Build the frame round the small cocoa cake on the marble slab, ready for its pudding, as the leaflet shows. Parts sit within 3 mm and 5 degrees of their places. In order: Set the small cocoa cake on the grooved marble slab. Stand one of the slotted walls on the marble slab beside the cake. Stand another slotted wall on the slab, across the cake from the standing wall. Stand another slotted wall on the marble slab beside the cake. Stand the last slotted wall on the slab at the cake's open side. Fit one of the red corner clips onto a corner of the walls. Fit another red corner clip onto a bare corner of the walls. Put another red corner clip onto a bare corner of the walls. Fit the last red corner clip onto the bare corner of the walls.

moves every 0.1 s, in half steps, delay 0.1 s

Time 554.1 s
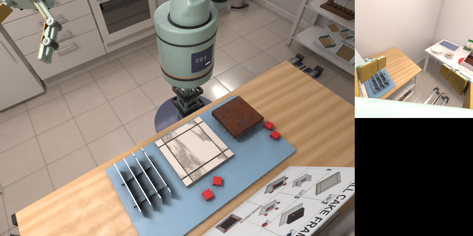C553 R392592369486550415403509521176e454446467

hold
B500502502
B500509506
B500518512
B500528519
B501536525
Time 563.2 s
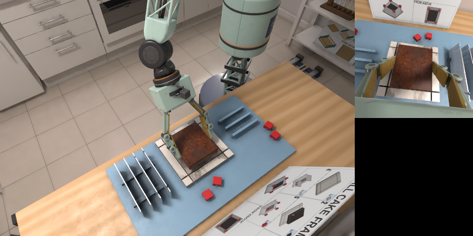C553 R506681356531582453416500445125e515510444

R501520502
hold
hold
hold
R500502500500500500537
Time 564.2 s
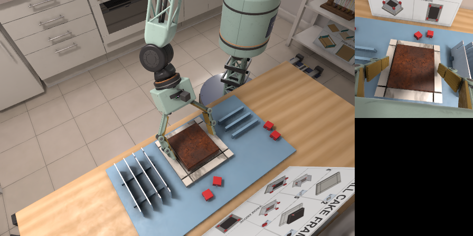C553 R506684357531582452416500445163e514512443

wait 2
R500482500
R499460498500498500460
R494440496498494505460
R487436491493484510460
R483454488485464520500
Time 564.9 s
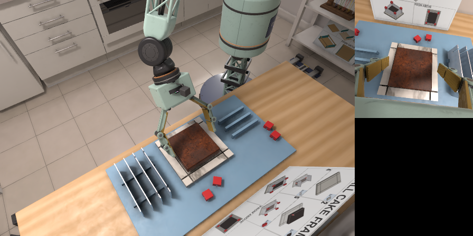C553 R505675356531582452418497442158e517505447

R477478484478444530460
R474494481475436536460
R471496480473436537460
R469496481473438537460
R471498480473438537460
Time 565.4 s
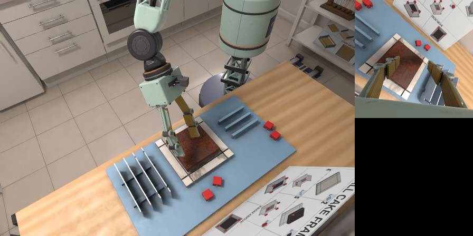C553 R499670352532581451459466416094e515506448

R470496478473438537460
R469496481474438538460
R469498479472440539468
R470498478472440539500
R469496481472440539500
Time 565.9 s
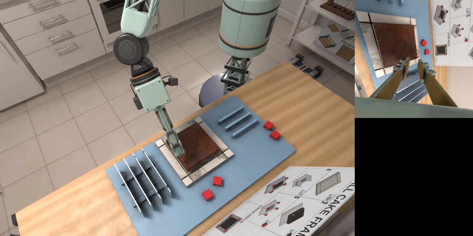C553 R491669346533580450533441427018e510512447

R469496481472438539500
R471496480472438539500
R470498478472440539500
R470496478472440539500
R471496480473438541500
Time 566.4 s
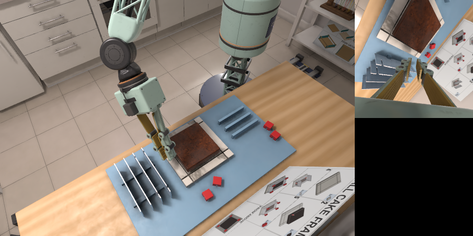C553 R482668340534579449584450478018e506517446

R471498480473440541500
R471498480472440539500
R469496481472440539500
R472500482475446538500
R481508487481462526500
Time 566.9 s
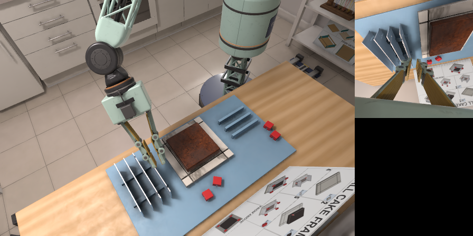C553 R474667335534579449590487541018e503523445

R487516491488478517500
R493512494493490508500
R499502498
hold
hold
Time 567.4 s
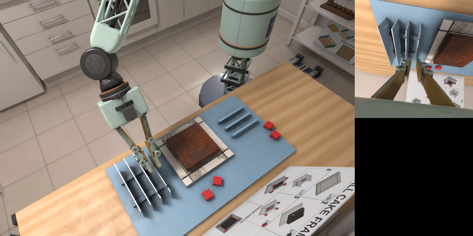C553 R472669333534579448583500555018e502526444

R503516501
R505532502
R505540502
R501532502500500500500
R498518501
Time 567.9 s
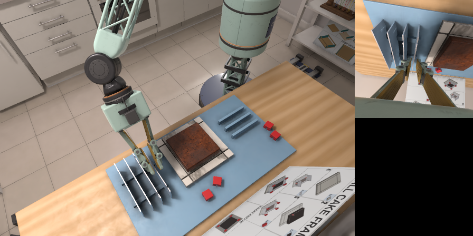C553 R473675333534579448583500555018e501529443

hold
hold
R500500500501500502482
hold
R500498500500500500500
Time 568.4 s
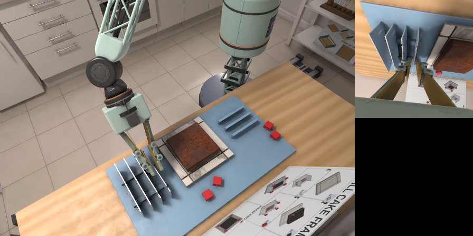C553 R473677333534579449583500555018e501530442

R500498500
hold
hold
hold
hold
R500482500
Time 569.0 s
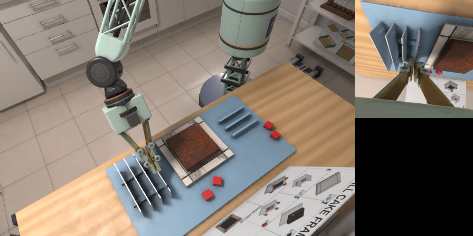C553 R473677333534579449583500555002e501530442

R501462502
R506448504506504499500
R514450502513508500500
R519466502521514503500
R517482503527518505500
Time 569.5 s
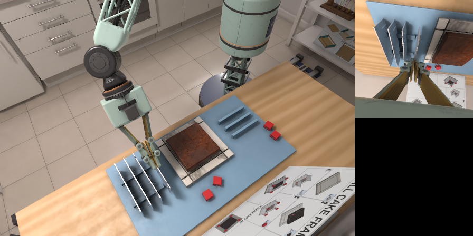C553 R474668334532580450585498552002e504522444

R521494502527522507500
R521498503527526512500
R524498504523528516500
R524496504519530518500
R524496504517530519500
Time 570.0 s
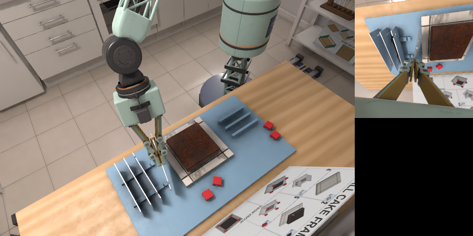C553 R480665335514592464596496529002e521511440

R528496503514530520500
R528496503509532520500
R528496505504532518500
R528496505500532515500
R530496504499530512500
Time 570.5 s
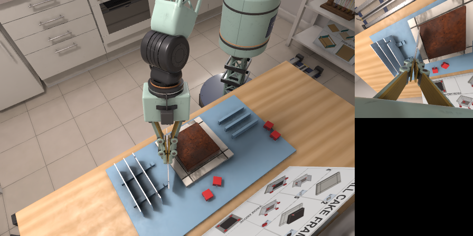C553 R486664336492595470600509503002e534503438

R529496502497528508500
R530496504495526504500
R528498505496526502500
R528496503496526502500
R528496505499528503500
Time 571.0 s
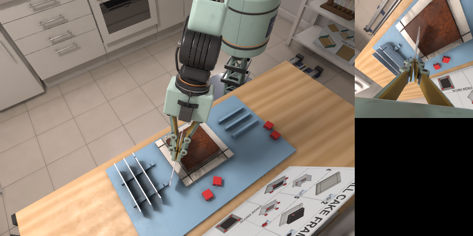C553 R494664337478593470596514474002e546498436

R528496505500528504500
R527496505500528504500
R527498505499526507500
R528498505498526510500
R528496503496526511500
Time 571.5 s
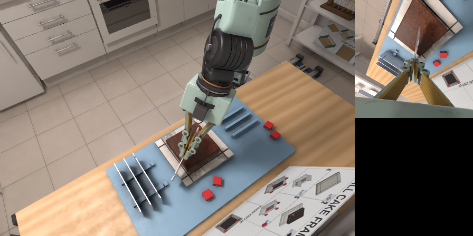C553 R502663339467591474586517451002e556497433

R527496505494526511500
R527498505492526510500
R528496505487524510500
R528496505487522510500
R528496505484522507500
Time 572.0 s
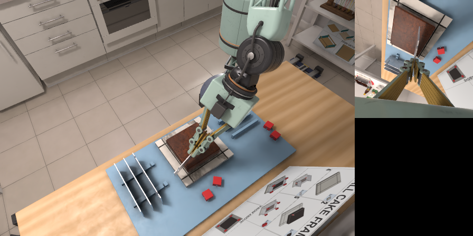C553 R509662340453585476570519431002e567496431

R528498503480520505500
R524498504476518500500
R524504504476516496500
R520524504481512493500
R514544502489508494500
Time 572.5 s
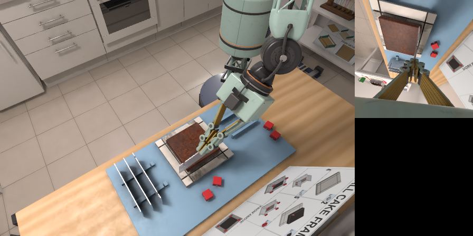C553 R515661341448579468558506419002e572495430

R509548500
R504538500
R501520502
hold
hold
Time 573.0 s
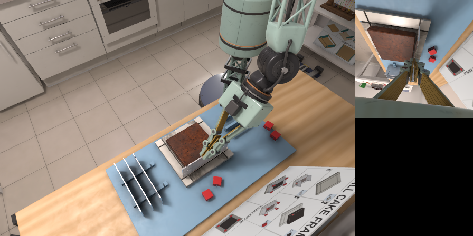C553 R517672341448579466555500417002e572501426

hold
R502508499
R504516498
R504518498498502501500
R502514499
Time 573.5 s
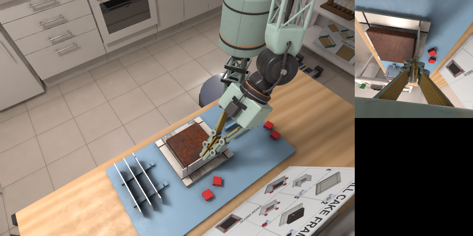C553 R518673341449579467555500417002e572502425

R500508500
R500504500500500500500
R500502500
hold
R500502500500500500510
R500502500500500500503
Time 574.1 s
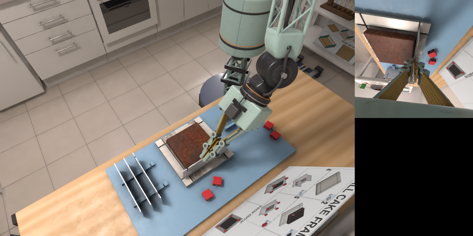C553 R518675341448579466555500416002e572504424

hold
hold
hold
hold
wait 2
R500482500500500500510
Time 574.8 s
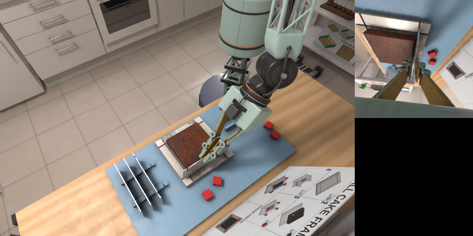C553 R518675341448579466555500416008e572504423

R499464498
R493454499505496502500
R482458495511494504500
R473474495518490505500
R471490494523486507500
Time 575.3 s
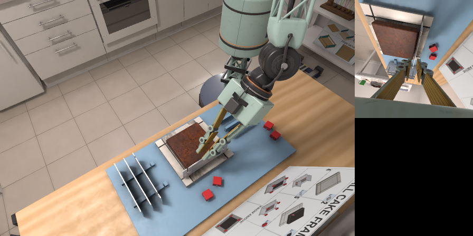C553 R515666341448579468558506419018e572499428

R468500493524484504500
R466502493522482499500
R466500493519480494500
R468502493516480493500
R468502493513478490500
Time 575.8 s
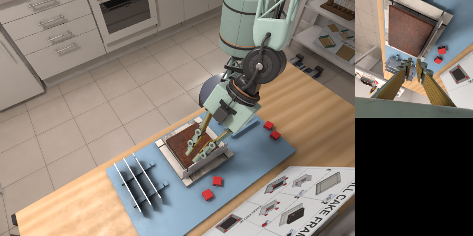C553 R506666339453586478572522434018e564500428

R467502491508476490500
R465500492506474489500
R467500491504474489500
R466500493502474490500
R466500493501472493500
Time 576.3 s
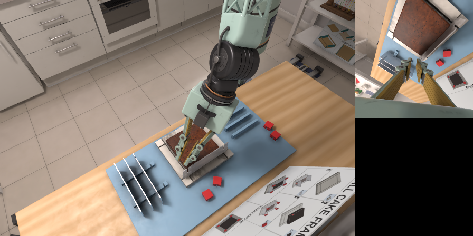C553 R498666336465590475585519451018e554501430

R465500492500472496500
R465500492501472497500
R468502493503474497500
R468502493504474498500
R468502493505472498500
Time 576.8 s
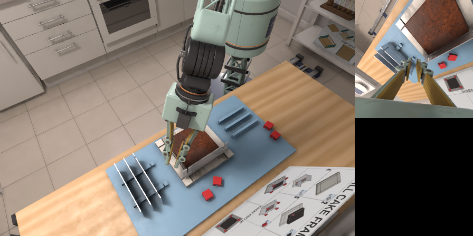C553 R488667334476593470596517477018e542503434

R466500493506472495500
R466502493506472493500
R468502493505472491500
R468502493503470488500
R468502493501468484500
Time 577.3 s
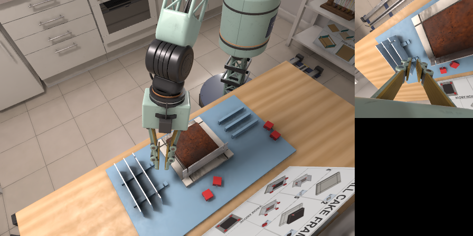C553 R479667332490595472599512504018e531510434

R468504493496468482500
R470502492491468480500
R473500493486468480500
R473500493483470481500
R473502495479472483500
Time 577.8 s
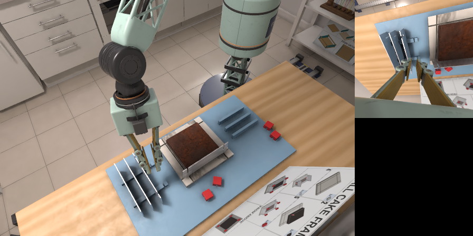C553 R471667330514593467595498533018e515520437

R475502494475472485500
R476502496473474488500
R476504496472476491500
R483510497478484495500
R486520498485492496500
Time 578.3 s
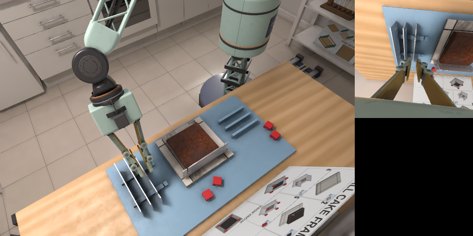C553 R465668328530583454585499553018e502530441

R496514500
hold
R501500502498500501500
hold
hold
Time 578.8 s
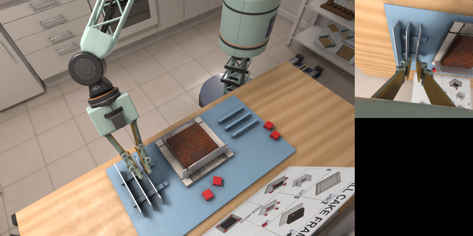C553 R464669328532581451584500555018e500531442

R505516502
R508532503
R505540502
R501532502
R500518500500500500500
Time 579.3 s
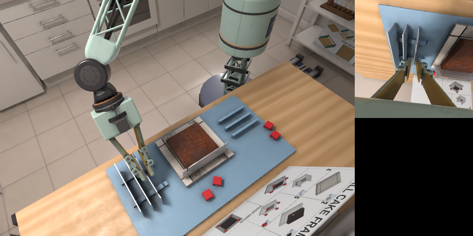C553 R466676328532581451584500555018e500534441

R500506500
hold
R500500500500500500482
R500502500
hold
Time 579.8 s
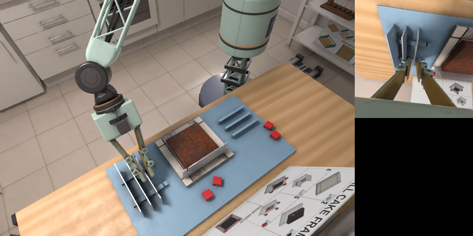C553 R466677328532581451584500555009e499536440

hold
hold
hold
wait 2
R500480500
R501460502
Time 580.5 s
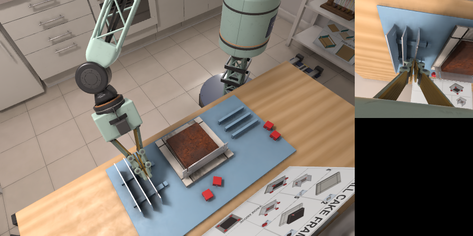C553 R466676328532581451584500555002e499535440

R503436507503500501500
R508430512507502501500
R511448515516510501500
R510476513525518506500
R511496510528522509500
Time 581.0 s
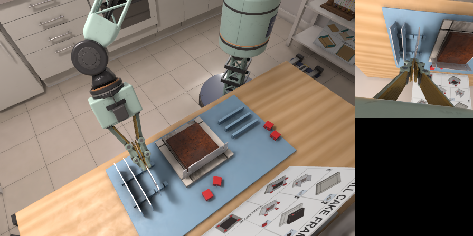C553 R467663331528585455587498550002e504524443

R514496516528524514500
R513498518523528516500
R515500519522528519500
R514502522520528519500
R517502523516530521500
